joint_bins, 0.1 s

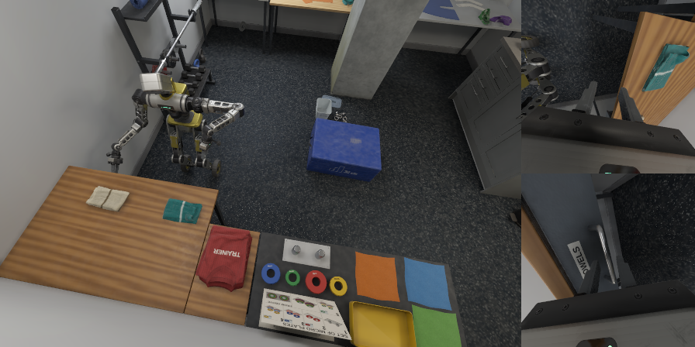R joints -1 21 19 82 -134 39 -123, 499 -440 727, 81 0 -59, -59 0 -81, 30. L joints 84 95 -77 129 -88 71 -62, 370 333 1000, 37 -19 -91, 91 -9 40, 40. Torso joints 402. Base. Camera 1192 853 2361, -48 -6 -87, -17 99 2

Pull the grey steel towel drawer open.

131 129 127 128 123 135 133 70 128 128 128 128 128 128 128 92 128 128 128 128
